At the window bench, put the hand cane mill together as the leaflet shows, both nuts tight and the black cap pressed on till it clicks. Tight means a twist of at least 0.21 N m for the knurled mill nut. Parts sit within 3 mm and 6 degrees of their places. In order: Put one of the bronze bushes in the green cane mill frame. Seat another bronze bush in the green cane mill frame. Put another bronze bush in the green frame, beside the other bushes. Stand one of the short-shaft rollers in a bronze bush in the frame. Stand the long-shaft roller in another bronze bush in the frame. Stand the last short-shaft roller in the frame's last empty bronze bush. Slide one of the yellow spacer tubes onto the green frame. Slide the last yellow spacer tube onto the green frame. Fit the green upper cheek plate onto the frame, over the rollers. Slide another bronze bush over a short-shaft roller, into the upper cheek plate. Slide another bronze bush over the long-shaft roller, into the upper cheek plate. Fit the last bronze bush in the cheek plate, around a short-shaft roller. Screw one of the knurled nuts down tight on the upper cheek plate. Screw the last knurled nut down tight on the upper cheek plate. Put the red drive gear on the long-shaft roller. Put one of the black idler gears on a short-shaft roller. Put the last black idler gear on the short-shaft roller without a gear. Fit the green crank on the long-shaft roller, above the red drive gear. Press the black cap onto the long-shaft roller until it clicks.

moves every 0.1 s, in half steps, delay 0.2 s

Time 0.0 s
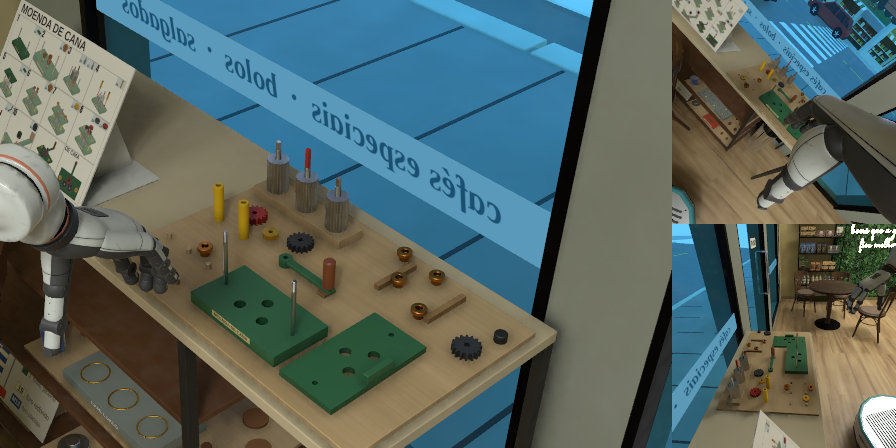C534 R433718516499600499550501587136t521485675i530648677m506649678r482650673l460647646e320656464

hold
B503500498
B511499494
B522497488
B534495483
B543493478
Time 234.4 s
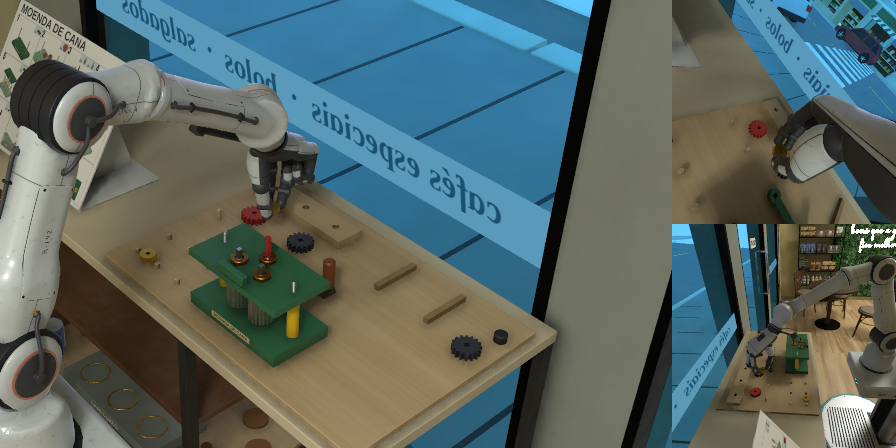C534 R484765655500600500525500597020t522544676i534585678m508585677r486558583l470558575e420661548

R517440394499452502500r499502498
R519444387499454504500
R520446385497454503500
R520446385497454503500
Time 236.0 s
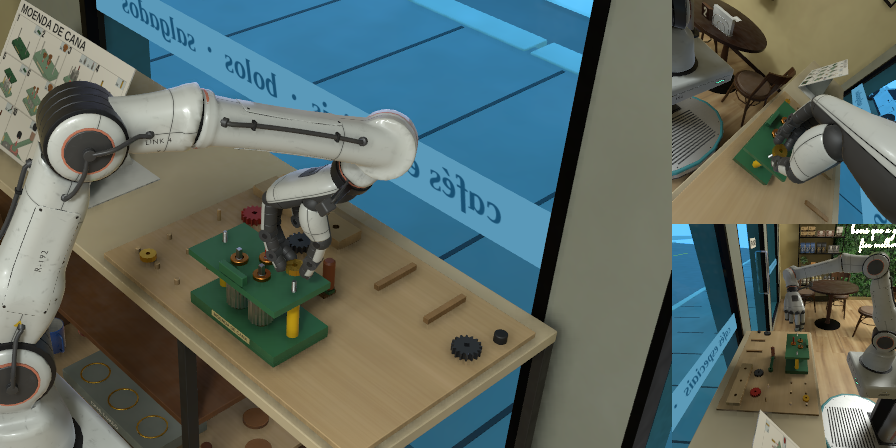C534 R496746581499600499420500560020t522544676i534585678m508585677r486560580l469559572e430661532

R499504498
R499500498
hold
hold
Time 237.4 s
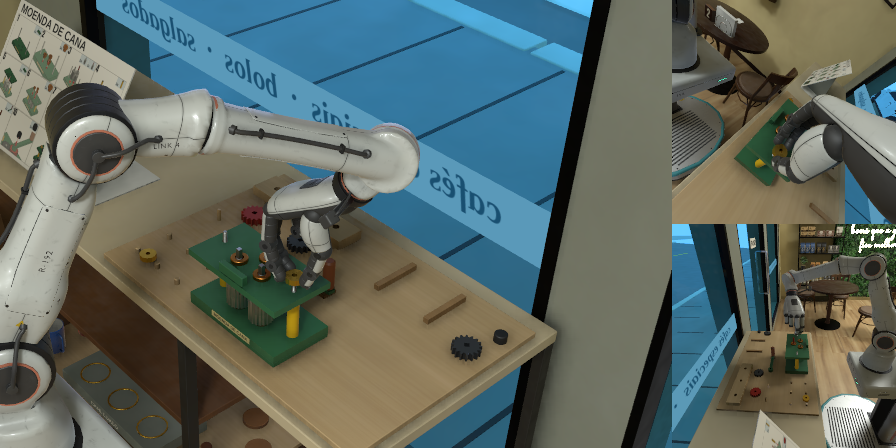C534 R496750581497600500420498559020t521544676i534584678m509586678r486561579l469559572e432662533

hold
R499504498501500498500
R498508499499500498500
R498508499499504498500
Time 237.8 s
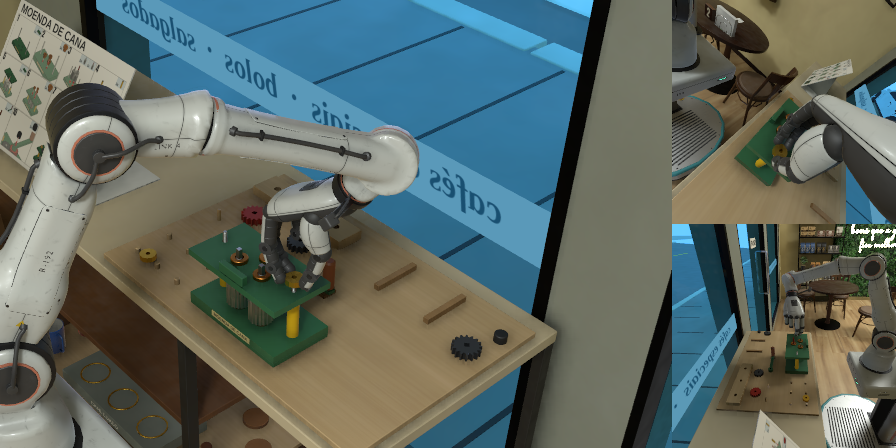C534 R496751582497600500419498559020t521544676i534584678m509586678r486561579l469559572e433662533

R498506499499512498500
R496502499501536498500
R498500499501562498500
R498500499501582498500
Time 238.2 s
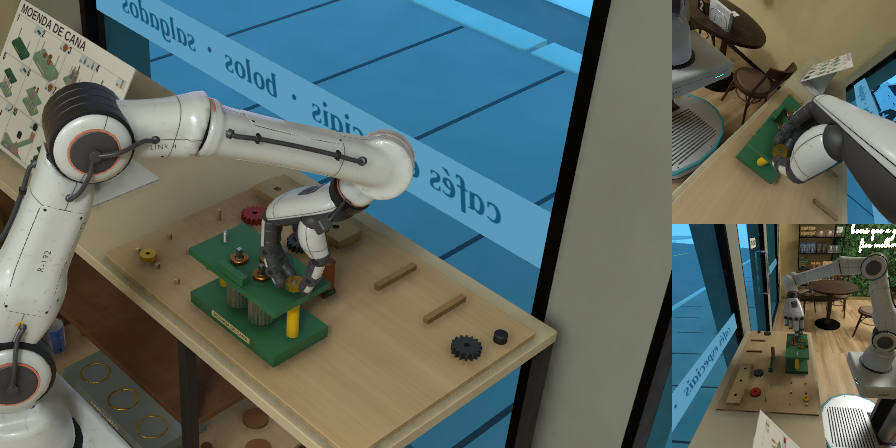C534 R496753582499600498424500565020t521544676i534584678m509586678r486561579l469559572e432661533

R498500499501594498500
R498500499501596496500
R499498498501594496500
R499498498501586496500
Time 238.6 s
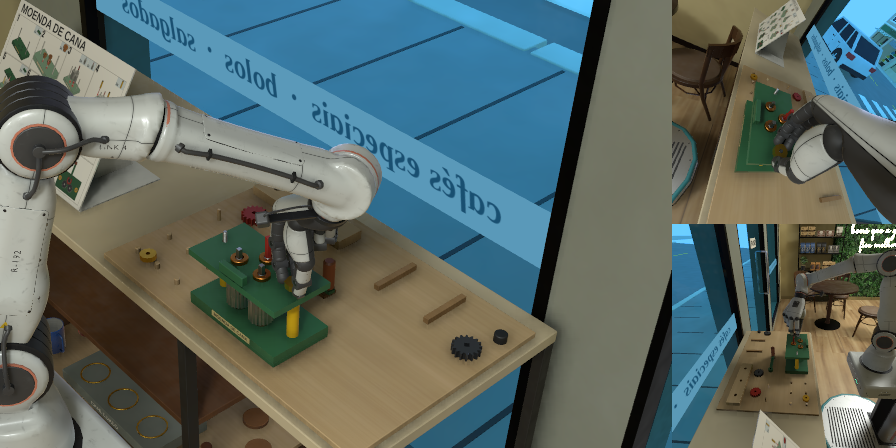C534 R496753582498600498468501595020t520544676i534584678m509586677r486561579l469559572e418657527

R498500499501576496500
R498500499502568494500
R499498498501562496500
R499498498499554496500t504524492
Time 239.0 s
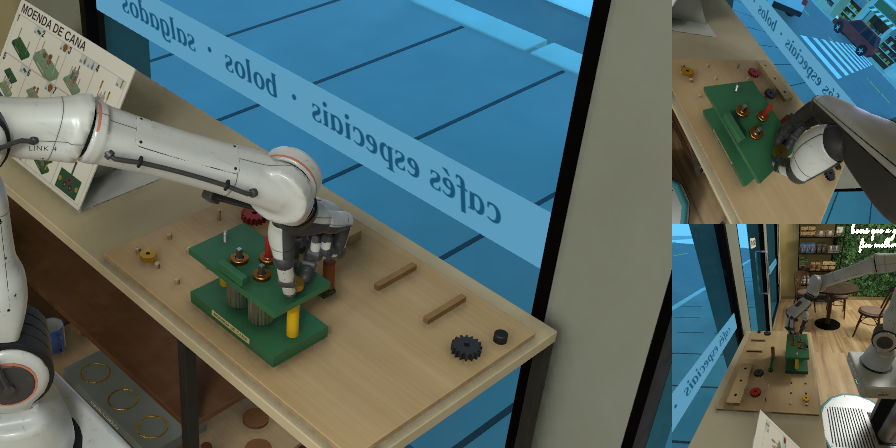C534 R496753582497600499537502593020t520544676i534584678m509586677r486561579l469559572e399655521

R498500499499546498500
R498500499499540498500
R499500498499538498500
R498500499499538498500
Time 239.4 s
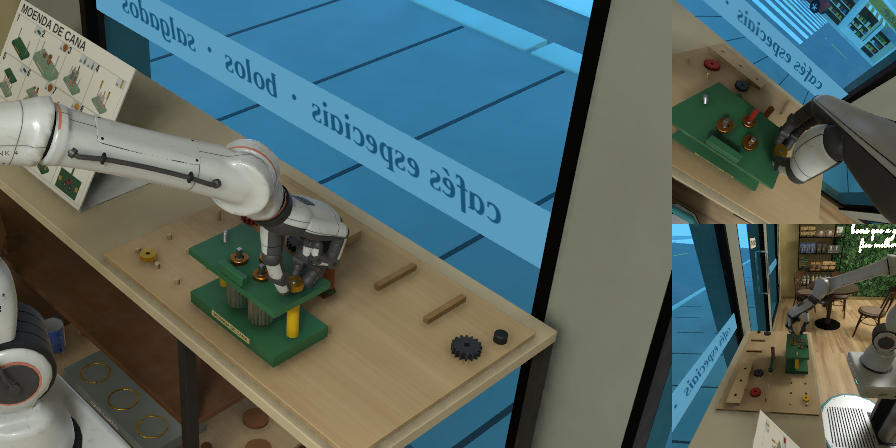C534 R496753582498600500570501572020t520544676i534584678m509586678r486561579l469559572e388656517

R498500499498538499500
R498500499498536499500
R498500499498534499500
R498500499498534499500
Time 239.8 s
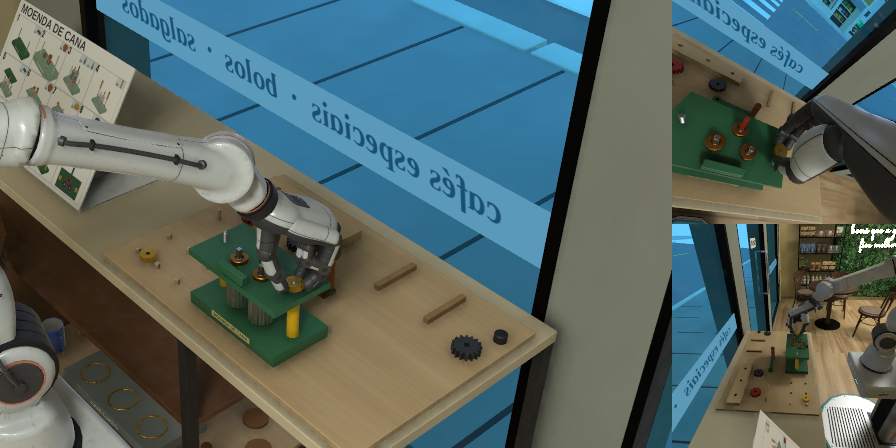C534 R496753582499600500587501549020t521544676i534584678m509586678r486561579l469559572e384656513

R498500499498536499500
R498500499498538499500
R500500500498538499500
R500500500498542501500t504524493i497485495
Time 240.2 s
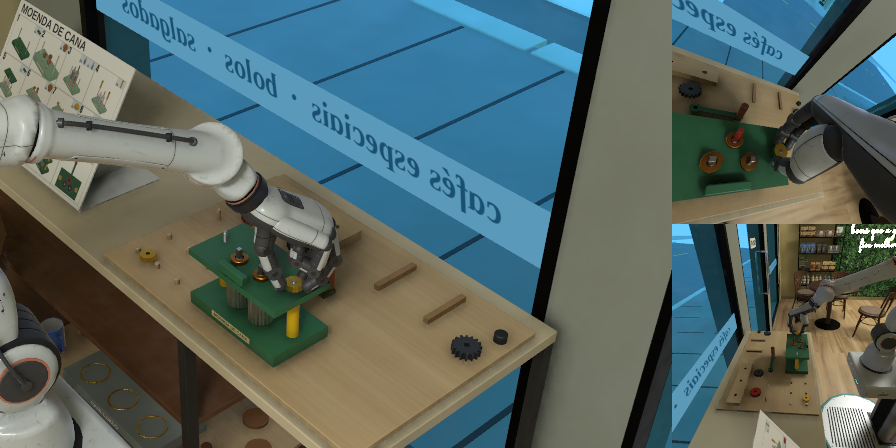C534 R496753582500600500597500524020t521544676i534584678m509586678r486561579l469559572e385656511

R500500500498548501500
R499500498498560501500
R499500498498574501500
R500500500498588501500
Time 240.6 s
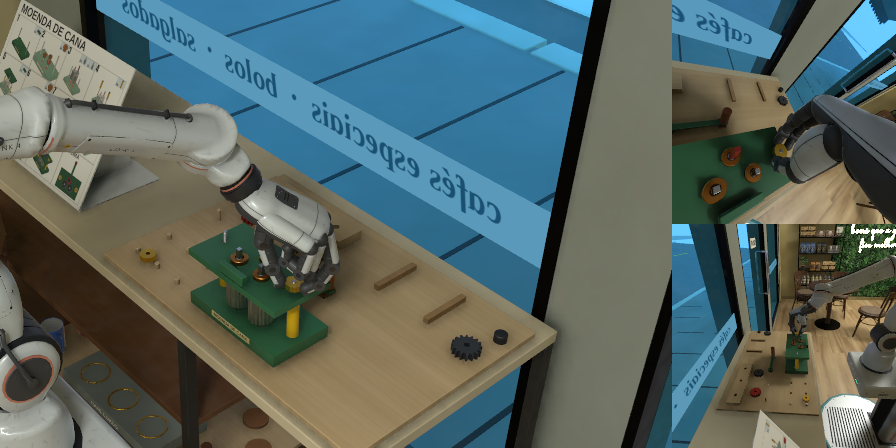C534 R496753582500600500599500490020t521544676i534584678m509586678r486561579l469559572e390656513

R500500500498594501500
R500500500498594501500
R501500498497594503500
R501500498497594503500
